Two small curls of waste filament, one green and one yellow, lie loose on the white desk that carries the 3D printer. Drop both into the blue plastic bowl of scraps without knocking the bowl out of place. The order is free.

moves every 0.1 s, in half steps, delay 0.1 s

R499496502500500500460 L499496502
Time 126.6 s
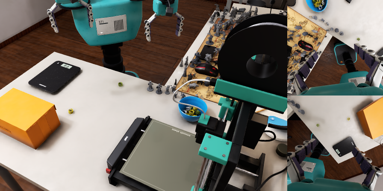C543 R431606458500600500405500469116e409496550 L518621467500600500405500469116e498506554

R497502497500500500460 L502496505
R494508489500498500460 L507498509
R489522474500496500460 L517498517
R482536458500492500461 L525498525
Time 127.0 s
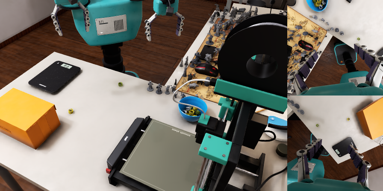C543 R430607457500600500405500468077e409497549 L518621468500600500405500469116e498506555

R475556443500490500500 L535496536
R472572431500486500500 L544496546
R467586425498484499500 L554496554
R470594424498482499500 L562498561
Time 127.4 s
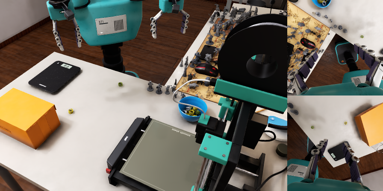C543 R426618446500600501408500462052e410501536 L525621474500600500405500469116e500504558

R470602428497480501500 L568498568
R474608436499480502500 L571498571
R475614445499480502500 L571496571
R478618453500480500500 L570496569
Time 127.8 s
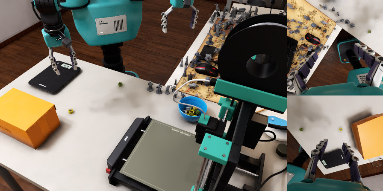C543 R421637434500600500413500451052e411511517 L537621485500600500405500469116e502502564

R483620461498480499500 L567496565
R487620469498482499500 L562498561
R491612479497486501500 L552498553
R494598487499490502500 L542498545
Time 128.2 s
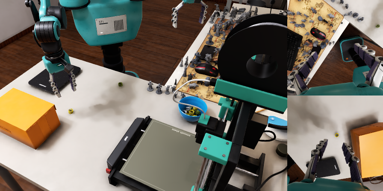C543 R418659427500600500419500441052e411526501 L548621496499600500405499469116e505500569

R496576494500494500500 L532496532
R498554499 L525496525
R499532502 L513496516
L507498509
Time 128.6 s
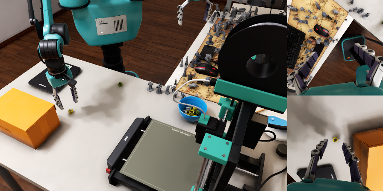C543 R418672425500600500421500438052e411537493 L554621501500600500405500469116e506500571

hold
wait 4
L499496502
R499494502 L499494504
hold
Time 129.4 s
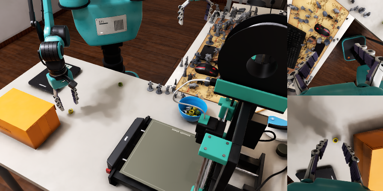C543 R418674425500600500421500438053e411539492 L554621502500600500405500469116e506500572

R499494502
hold
hold
R499504502
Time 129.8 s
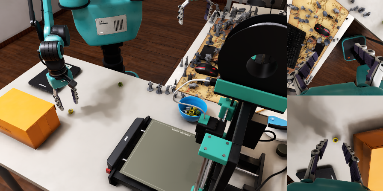C543 R418673425500600500421500438052e411539493 L554620502500600500405500469116e506500572

R500512500
R500526500
R498536499499498502500
R500536500
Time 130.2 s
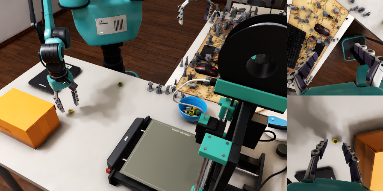C543 R418676425500600500421500438052e411540492 L554620502500600500405500469116e506500572

R500526500
R499512502
hold
hold
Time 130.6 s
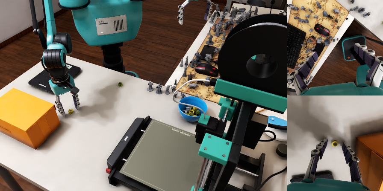C543 R418681425499600500422499438053e412545489 L554620502500600500405500469116e506500572

R499498502500500500466
hold
hold
hold
hold
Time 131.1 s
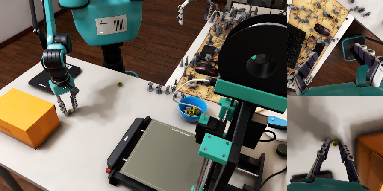C543 R417681425499600500422500438020e412545489 L554620502500600500405500469116e506500572

hold
R499494502
R501484503
R502468501
R506446500
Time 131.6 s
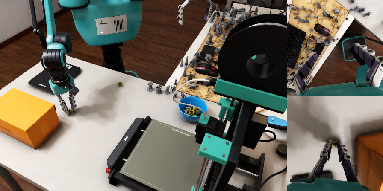C543 R417681425499600500422500438019e412545489 L554620502500600500405500469116e506500572

R511430500
R514434501
R516450502
R510472502
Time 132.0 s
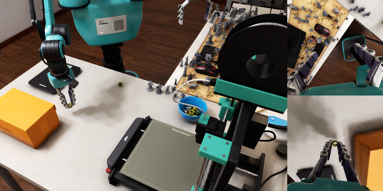C543 R419671425499600500422500438019e412537494 L554620502500600500405500469116e506500572

hold
R500494500
hold
hold
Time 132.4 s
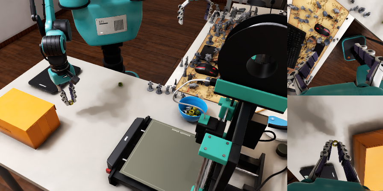C543 R421668425499600500422499438019e413535495 L554620502500600500405500469116e506500572

R501486503
R507474503499502497500
R525460501497502497500
R546454499495500496500
R577456496495500496500
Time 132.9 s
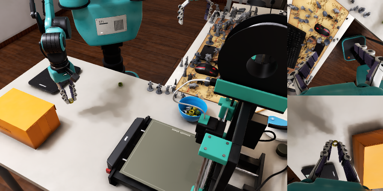C543 R421665425500600500421500438019e413533497 L554620502500600500405500469116e506500572

R602466493493500495500
R621478494492500493500
R627486494490500492500
R630492493491500490500
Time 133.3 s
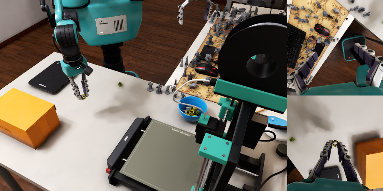C543 R435659424503600496421500438019e419529500 L554620502500600500405500469116e506500572

R631494494491500490500
R631496494489500489500
R631496494489500489500
R630496493489500489500
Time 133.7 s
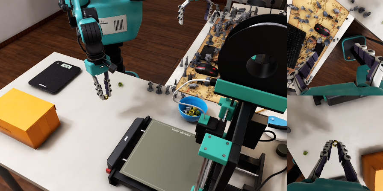C543 R461658422508599491421501438019e429531502 L554620502500600500405500469116e506500572

R630496493490500487500 L497496501
R630496493490500487500
R630496493489500489500
R631496494489500489500
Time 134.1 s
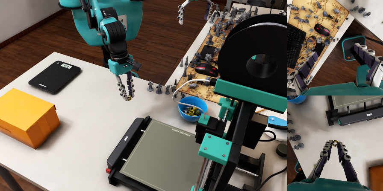C543 R484658421514598485421502438019e438534503 L554620502500600500405500469116e506500572

R631496494489500489500
R630496493489500489500
R628496491489500489500
R628498493489500489500
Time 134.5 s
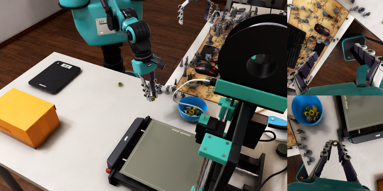C543 R508658420520596479422502438019e447540505 L554620502500600500405500469116e506500572

R628498493489500489500
R627504494491500490500
R621510494491500490500
R602522493
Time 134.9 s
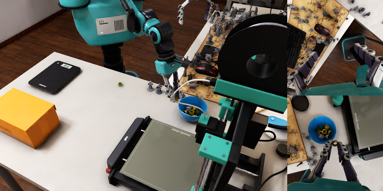C543 R531658419525593474422503438019e456549506 L554620502500600500405500469116e506500572

R578532494494500493500
R549534496
R524528499
R506516500
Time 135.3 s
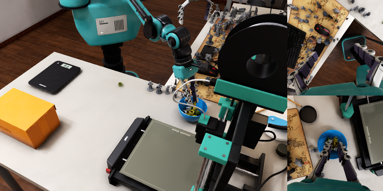C543 R547663418528592471422504438019e463562506 L554620502500600500405500469116e506500572

hold
R497500501
hold
hold
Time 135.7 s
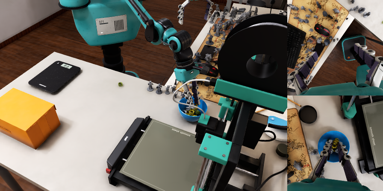C543 R548666418528591471422504438019e464565506 L554620502500600500405500469116e506500572

hold
hold
hold
R496494500
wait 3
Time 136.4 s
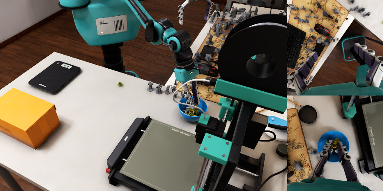C543 R548666417528591470422504438019e464565506 L554620502500600500405500469116e506500572

R497498501500500500533
hold
hold
hold
hold
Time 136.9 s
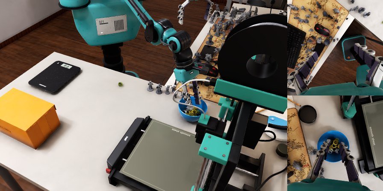C543 R547666417528591471422504438044e463565506 L554620502500600500405500469116e506500572

hold
hold
hold
hold
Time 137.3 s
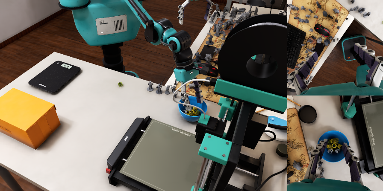C543 R547666417528591471422504438052e464565506 L554620502500600500405500469116e506500572

R497484503
R491474507501500503500
R474462518505500504500
R453458533506500507500
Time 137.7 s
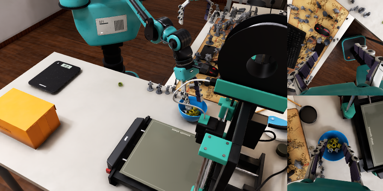C543 R547664418528592471422504438052e463563506 L554620502500600500405500469116e506500572

R425464548510500508500
R407472562513500511500
R392482571516500513500
R386490575516500515500
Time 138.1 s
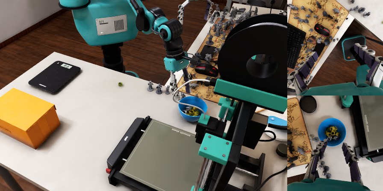C543 R534658426523594476422503438052e459550508 L554620502500600500405500469116e506500572

R382496576517500516500
R384498576519500518500
R384498576519500518500
R384498576519500518500
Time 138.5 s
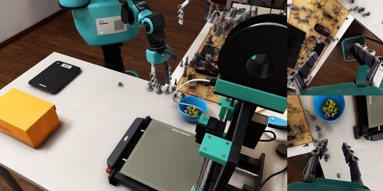C543 R514658439514598486421502438052e453537511 L554620502500600500405500469116e506500572

R382498576519500516500
R382500576519500516500
R382506576519500516500
R384512576519500518500
